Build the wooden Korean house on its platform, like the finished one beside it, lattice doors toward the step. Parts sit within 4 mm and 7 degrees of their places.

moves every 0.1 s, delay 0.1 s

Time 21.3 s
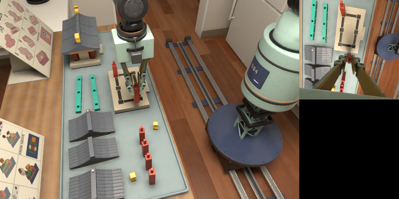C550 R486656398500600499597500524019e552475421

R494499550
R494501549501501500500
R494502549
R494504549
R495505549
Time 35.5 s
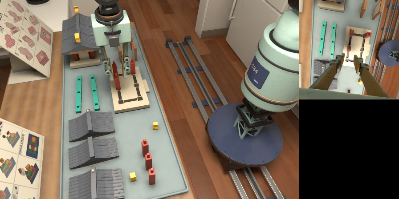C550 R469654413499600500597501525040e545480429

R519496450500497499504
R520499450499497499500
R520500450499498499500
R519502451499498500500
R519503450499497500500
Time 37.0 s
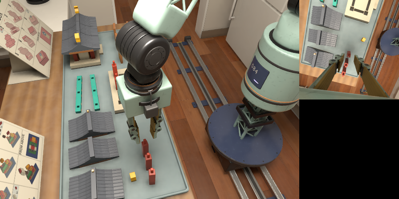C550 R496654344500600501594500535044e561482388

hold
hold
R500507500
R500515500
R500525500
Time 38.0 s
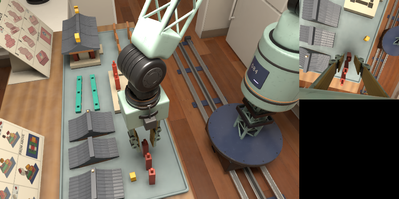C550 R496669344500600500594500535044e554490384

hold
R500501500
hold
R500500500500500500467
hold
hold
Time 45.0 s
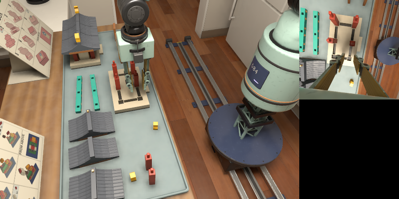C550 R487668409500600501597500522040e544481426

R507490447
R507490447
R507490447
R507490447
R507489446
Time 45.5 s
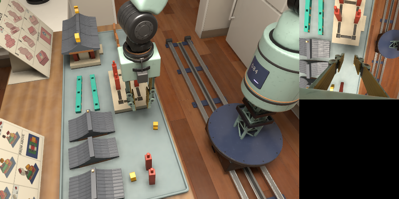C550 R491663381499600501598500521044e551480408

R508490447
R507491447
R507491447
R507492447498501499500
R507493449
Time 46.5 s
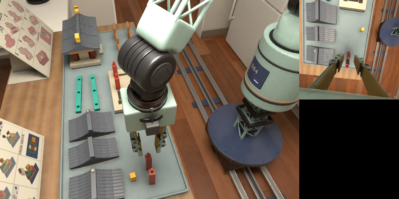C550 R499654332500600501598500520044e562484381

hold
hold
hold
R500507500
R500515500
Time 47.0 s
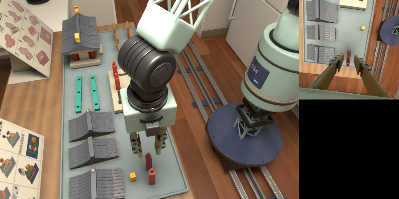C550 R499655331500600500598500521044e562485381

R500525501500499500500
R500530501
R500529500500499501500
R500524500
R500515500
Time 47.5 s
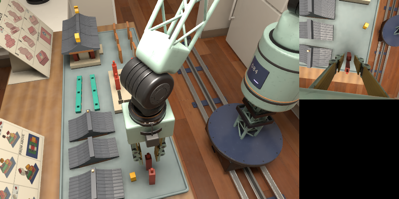C550 R499668331500600500598500522044e557491378

R500509501
R501504500
hold
R500500500
R500500500500500500467
hold
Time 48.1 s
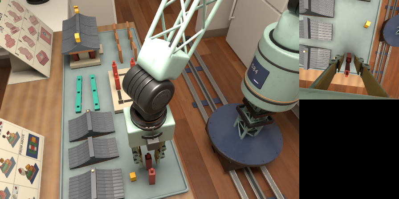C550 R499672331500600500598500522044e556494376

R500500500
hold
hold
hold
R500498500
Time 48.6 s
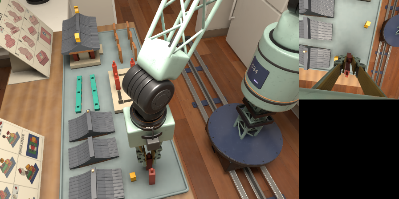C550 R499672331500600500598500522019e556494376

R500487500
R500475502
R497472509
R492477519
R486483534
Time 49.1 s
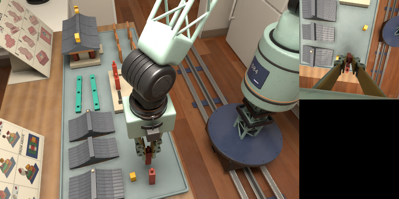C550 R498662334499600500598501522019e559488380

R481485545
R478488550
R479491552
R479494552
R479496552
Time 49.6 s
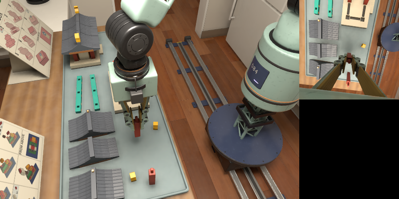C550 R487656359500600498598500522019e555482396

R479498551502499500500
R479500551
R479502551
R479504551
R481505546
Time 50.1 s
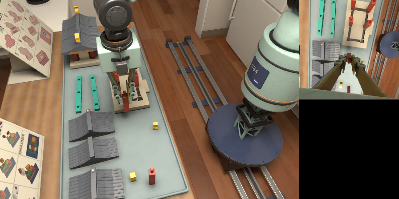C550 R476655386501600499597500523019e548481413

R484507539
R489509527
R493511517
R496514507
R499516502
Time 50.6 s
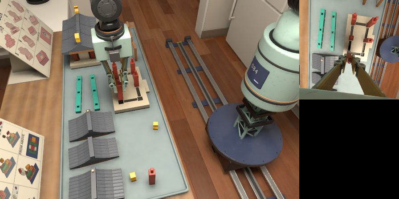C550 R469660402501600499597500523019e542484423

R500513500
R500508500
hold
hold
hold
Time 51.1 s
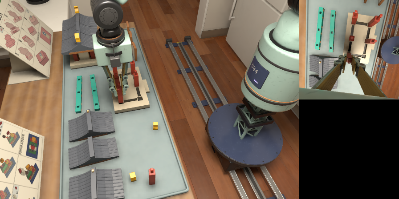C550 R469665402500600500597500523019e539487422

hold
R501502499
R501504499
R500505500
R500505500
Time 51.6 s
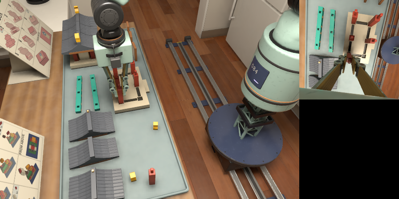C550 R469666402500600500597500523019e538488421

R500505500
R501506500
R500506500
R500506500
R500506500
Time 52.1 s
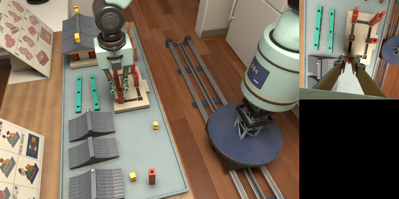C550 R469669402500600500597500523019e537489421

R501506500
hold
R500501500
hold
hold
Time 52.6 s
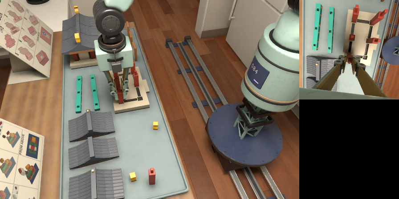C550 R469670402500600500597500523019e536490421

R501500500500500500521
hold
hold
hold
hold
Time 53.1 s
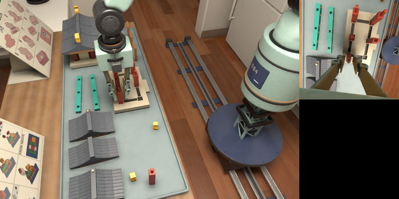C550 R469671402500600500597500523038e536490421

hold
R500495500
R500485500
R501475496
R504471488
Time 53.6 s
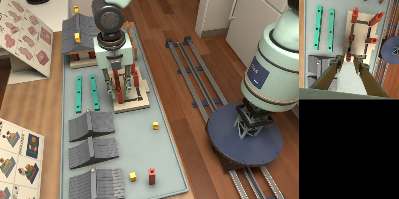C550 R469665402500600500597500523040e539487421

R509473476500501500500
R514478465
R517484457500501499500
R518488454500502499500
R517491453500502499504
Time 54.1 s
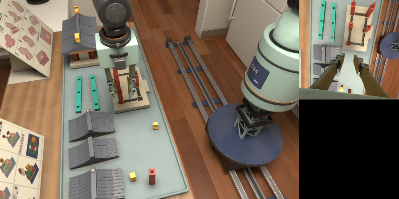C550 R476654385500600500598500521040e548481415

R517494454499502499500
R517497454499502500500
R517498454499502500500
R518500453
R517502454499501499500
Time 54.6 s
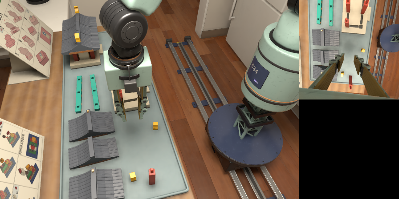C550 R486652360499600501599500517044e555480400

R518503454498502499500
R518503454498502500500
R518504454499502500500
R517504454499502499500
R516504457
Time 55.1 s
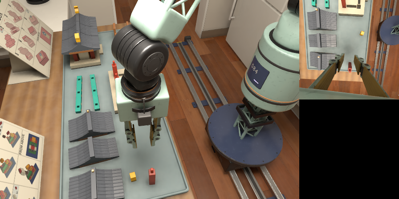C550 R496653333500600502599500513044e562484382

R515503463498501500500
R511502470498501500500
R507502480
R504501489
hold
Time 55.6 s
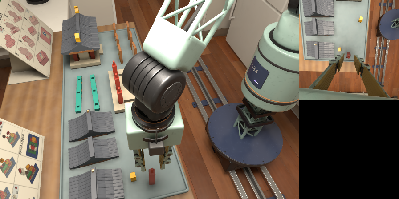C550 R502655319500600501599500512044e565487375

R500499499499501500500
hold
R500500500
hold
hold
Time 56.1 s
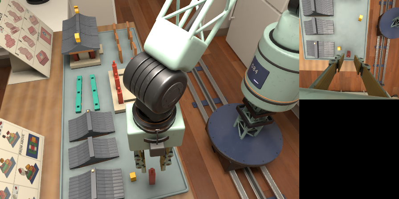C550 R502654319500600500599500511044e565487374

R500506500500499500500
R499515500
R499525499500498500500
R500531499500497500500
R500529499
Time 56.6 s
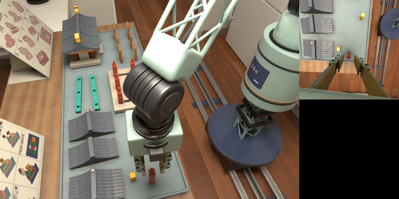C550 R502662319500600500599500514044e563490373

R500523500
R500515501
R500509500
R500504500
hold
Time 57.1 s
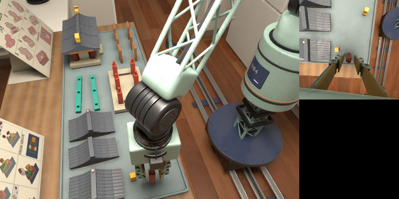C550 R502672318500600500599500515044e559497369

hold
R500500500500500500467
hold
hold
hold
hold
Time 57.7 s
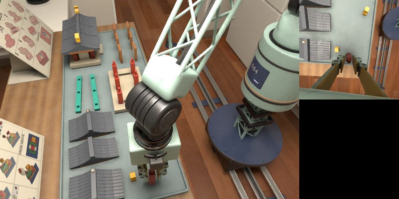C550 R502672318500600500599500515023e558497369

hold
R500498500
R500487500
R500475502
R500472510
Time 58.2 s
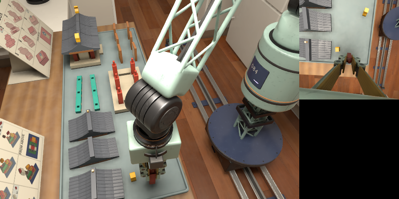C550 R502666319500600500599500515019e560494371

R498477521500499500500
R495482536
R493484549500499499500
R492488555500498499500
R493491556
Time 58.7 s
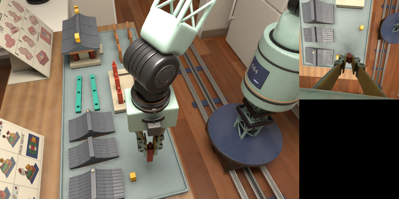C550 R499657339499600498599501517019e561482386

R493493555502499499500
R493495555
R492497555502498500500
R493498555502498500500
R493500556502498500500
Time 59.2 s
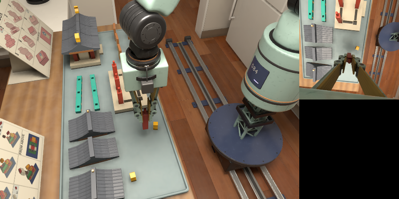C550 R495654369500600498598501520019e559476404

R493501556
R492503556502499500500
R492505554502499500500
R493506549502499500500
R495508542502499500500
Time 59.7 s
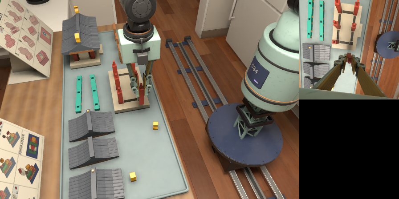C550 R491655395500600498598500522019e555474418

R496510530
R497512519502499500500
R498515508
R500516502
R500512500
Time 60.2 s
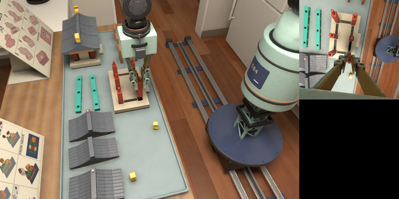C550 R489662407500600499597500523019e550476425

R500507500
R500503500
hold
R500500500
hold
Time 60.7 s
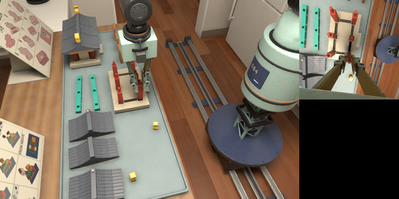C550 R490664407500600500597500523019e548478424

hold
R500502500
R500504499
R500505499
R500505500
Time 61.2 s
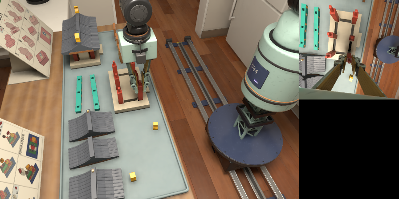C550 R490666407500600500597500523019e547479424

R500505500
R500506500
R500505500
R500506500
R500506500
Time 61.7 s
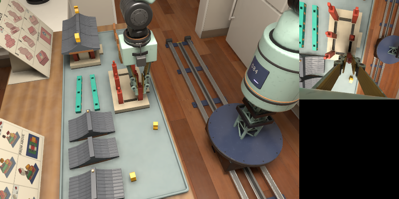C550 R490669407500600500597500523019e545481423

R500506500
hold
hold
hold
hold
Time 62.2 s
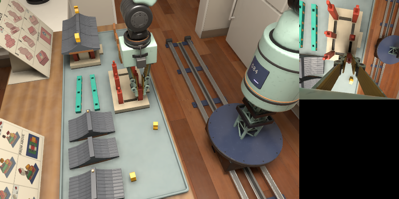C550 R489670407500600500597500523019e544482423

R500501500500500500521
hold
hold
hold
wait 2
R500494500
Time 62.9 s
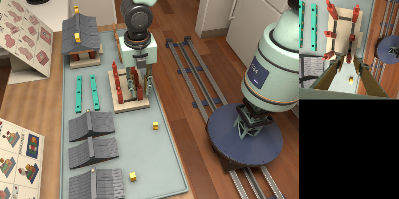C550 R489671407500600500597500523040e544482423

R500485500
R500476500
R500472500
R500473505
R499477513
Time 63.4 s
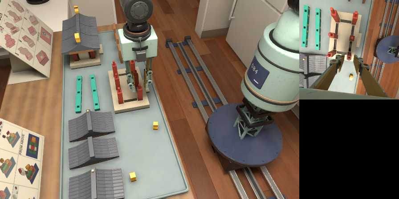C550 R489662407499600500597501523040e550476424

R497482524
R495485536500499499500
R495489545
R495493548501499499500
R494495548501499500496
